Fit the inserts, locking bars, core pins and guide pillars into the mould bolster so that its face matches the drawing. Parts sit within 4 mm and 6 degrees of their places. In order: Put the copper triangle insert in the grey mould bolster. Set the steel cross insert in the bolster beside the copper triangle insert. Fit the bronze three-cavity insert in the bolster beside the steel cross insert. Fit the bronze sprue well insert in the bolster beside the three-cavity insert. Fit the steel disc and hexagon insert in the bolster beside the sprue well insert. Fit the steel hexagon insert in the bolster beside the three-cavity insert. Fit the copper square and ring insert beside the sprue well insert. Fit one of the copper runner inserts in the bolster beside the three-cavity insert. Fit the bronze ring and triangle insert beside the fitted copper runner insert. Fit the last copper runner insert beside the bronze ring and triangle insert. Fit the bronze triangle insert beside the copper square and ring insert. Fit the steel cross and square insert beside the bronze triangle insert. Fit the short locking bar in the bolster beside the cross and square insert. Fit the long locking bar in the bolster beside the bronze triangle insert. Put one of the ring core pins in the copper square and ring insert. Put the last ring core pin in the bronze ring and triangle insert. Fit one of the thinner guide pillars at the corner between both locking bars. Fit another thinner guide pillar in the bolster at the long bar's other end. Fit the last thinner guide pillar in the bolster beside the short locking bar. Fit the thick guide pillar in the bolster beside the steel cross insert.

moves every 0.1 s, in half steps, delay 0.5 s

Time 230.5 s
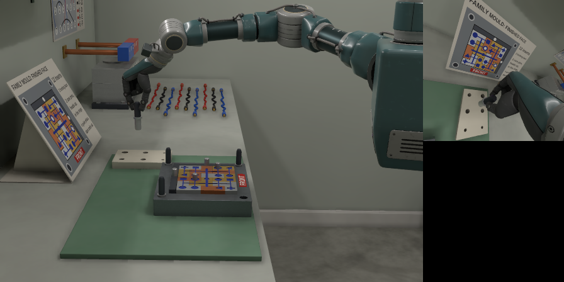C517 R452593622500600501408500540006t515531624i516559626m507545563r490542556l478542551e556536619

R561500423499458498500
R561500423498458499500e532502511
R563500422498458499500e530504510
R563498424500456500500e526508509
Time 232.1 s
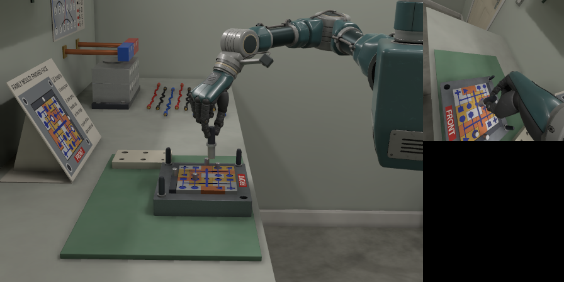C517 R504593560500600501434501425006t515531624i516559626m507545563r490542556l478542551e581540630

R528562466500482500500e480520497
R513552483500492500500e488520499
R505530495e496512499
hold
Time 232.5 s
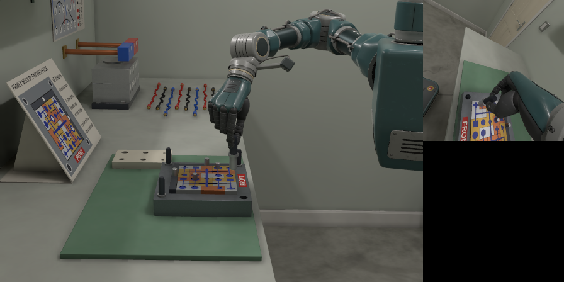C517 R514595547500600500455500411006t515531624i516559626m507545563r490542556l478542551e578539629

R501500498500500500500
hold
R501498496
hold
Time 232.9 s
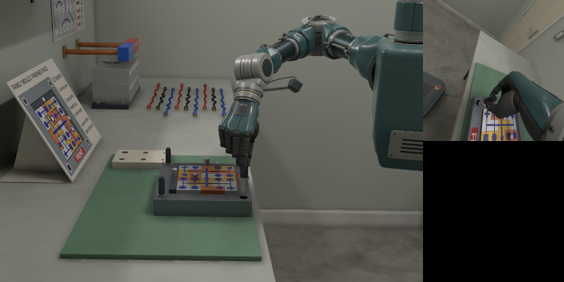C517 R519607541500600500466500406006t515531624i516559626m507545563r490542556l478542551e574543628

hold
hold
R502502494498502501500
R502504492496502501500
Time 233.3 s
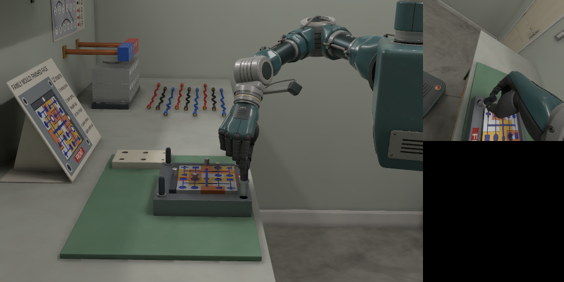C517 R519608541500600500466500406006t515531624i516559626m507545563r490542556l478542551e573543628

R502508494
R501510496
R501512496
R503510497
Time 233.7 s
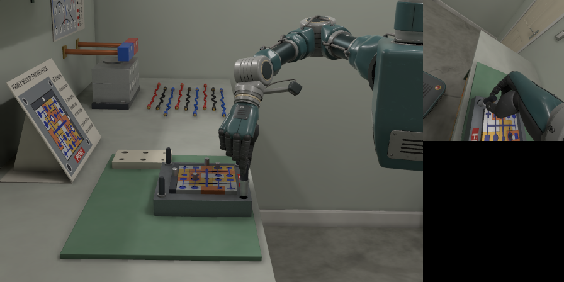C517 R519607541500600500466500406006t515531624i516559626m507545563r490542556l478542551e573543628

R502510499
R501510498
R501510496
R501510496
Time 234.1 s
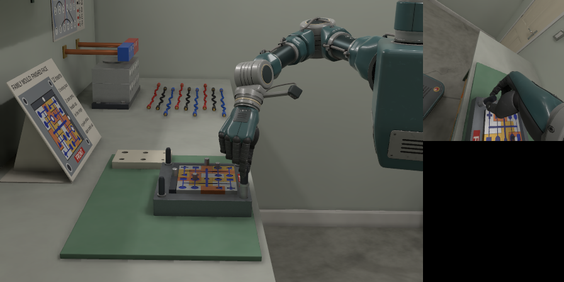C517 R519610541500600498465498406006t515531624i516559626m507545563r490542556l478542551e573545628

R503512497
R502512499
R502510499
R501510498
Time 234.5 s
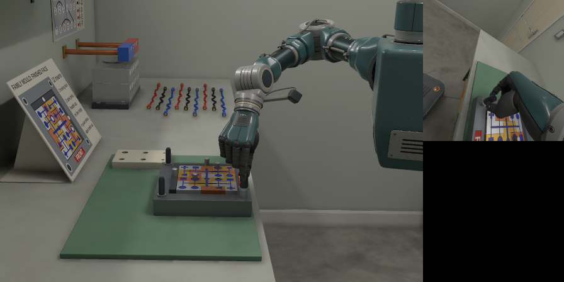C517 R519612541500600498465498406006t515531624i516559626m507545563r490542556l478542551e573546628

R501510496
R501508496
hold
hold
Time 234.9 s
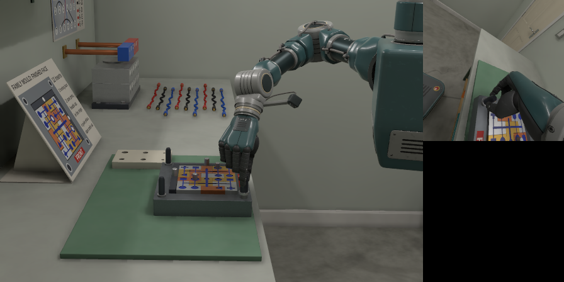C517 R519615541500600498465498406006t515531624i516559626m507545563r490542556l478542551e573547628

hold
hold
hold
hold
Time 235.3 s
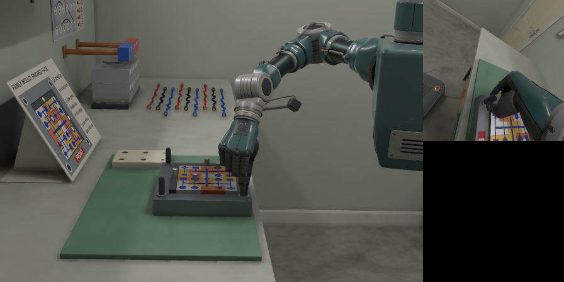C517 R519617541500600498465498406006t515531624i516559626m507545563r490542556l478542551e572548628

hold
R501500498
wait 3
Rt500506499i501493498
R501500498t499500500i500499500
Rt500499500i500501500
Rt500499500i500502500
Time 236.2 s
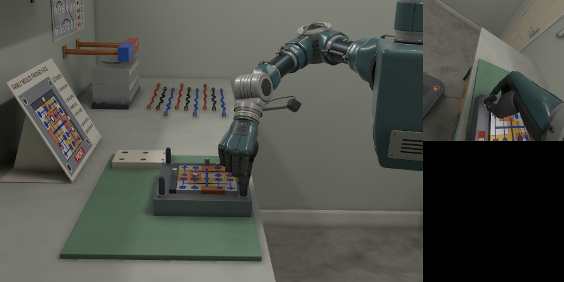C517 R519617541500600498465498406006t515531624i516559626m507545563r490542556l478542551e572548628

Rt501498500i500502500
Rt500498500i499503500
Rt500492499i499510499m500500502r500500503l500499501
Rt500488499i500514499m500499507r500499504l501498505
Rt500484500i500517499m499500506r500498508l500499504
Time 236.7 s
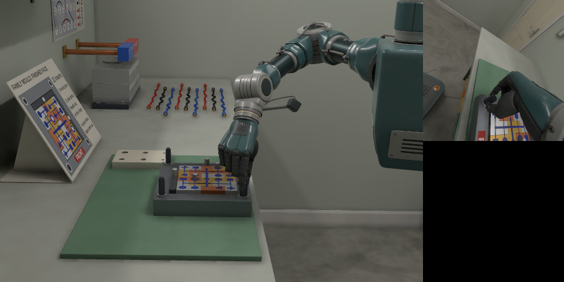C517 R519617541500600498465498406008t515529625i516560626m507545563r490542556l478542551e572548628

Rt500483500i500517500m499500506l500499503
Rt500490500i500511500m500500505l500500502
Rt500496500r500500502
Rm500499503r500500502l501500502
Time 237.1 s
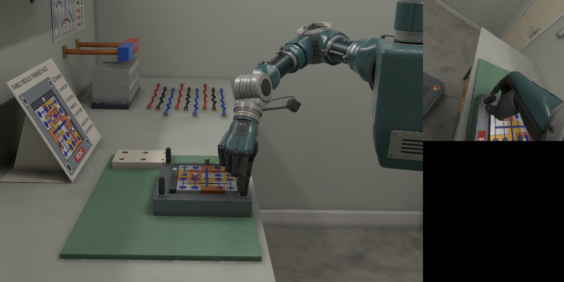C517 R519617541500600498465498406016t515525624i515566626m507545564r490542557l478541552e572548628

hold
Rl500500502
hold
R503486497
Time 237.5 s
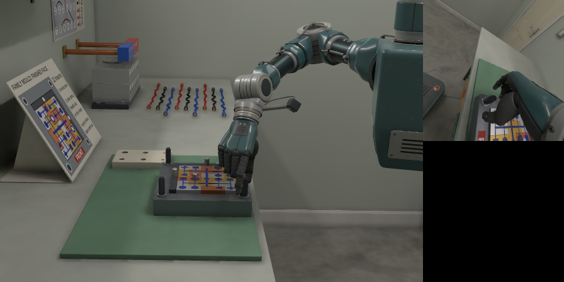C517 R519617541500600498465498406041t515508624i515585625m506544572r490540564l478540556e572548628

R503462497
R500430500
R495400505l501499501e516460500
R476388518e515458500
R450394538e507466498
R426424558
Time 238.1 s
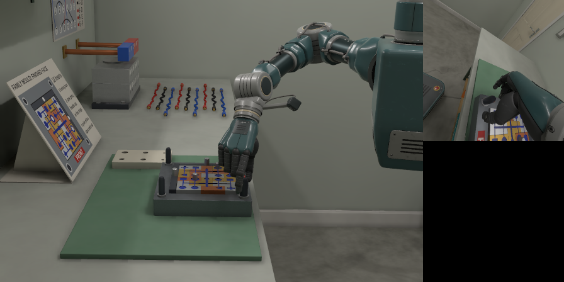C517 R519615541500600498465498406041t515508624i515585625m506543574r490540566l478540559e572548628

R409460572502500499500
R401488579
R399500580e459504484
R417510568
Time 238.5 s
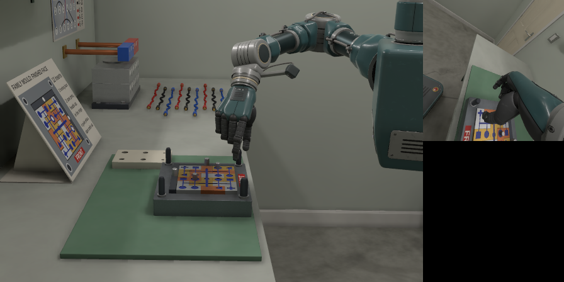C517 R515595544500600498465498406041t515508624i515585625m506543574r490540566l479539560e575541629

R442518546502500501500
R468518524
R487510509
hold
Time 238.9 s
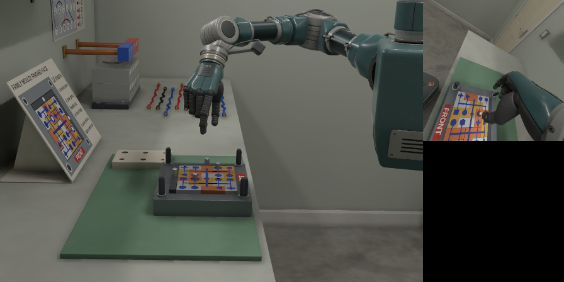C517 R497588559501600499465499406041t515508624i515585625m506543574r490540566l479539560e572539627

hold
hold
hold
hold
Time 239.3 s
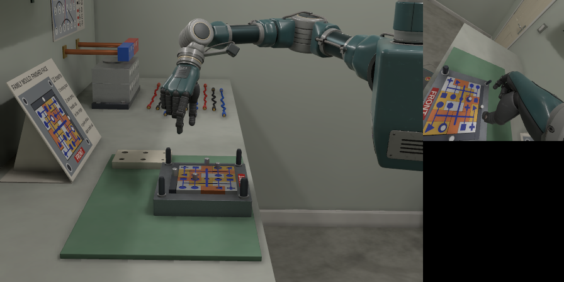C517 R485591568501600499465500406041t515508624i515585625m506543574r490540566l479539560e565541625

hold
hold
hold
hold
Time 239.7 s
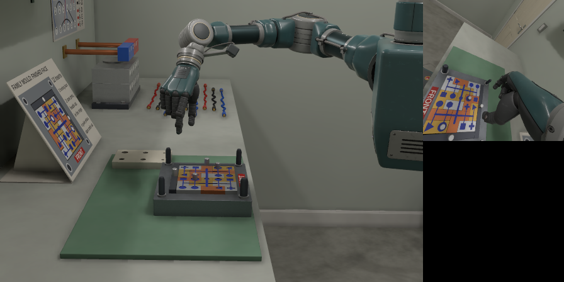C517 R485591569501600499465500406041t515508624i515585625m506543574r490540566l479539560e565541625

hold
hold
hold
hold
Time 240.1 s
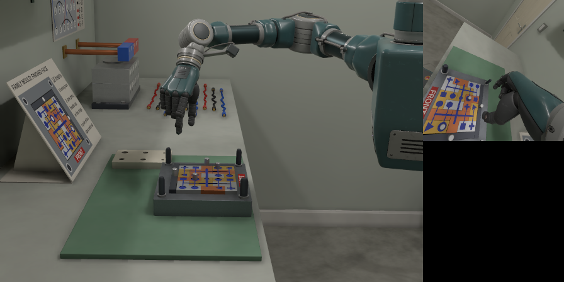C517 R485591568501600499465500406041t515508624i515585625m506543574r490540566l479539560e565541625

hold
hold
hold
hold
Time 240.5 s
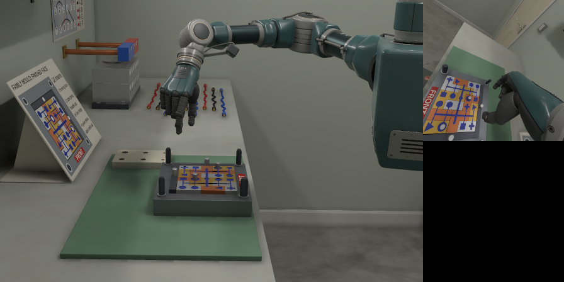C517 R485591568501600499465500406041t515508624i515585625m506543574r490540566l479539560e565541625

done
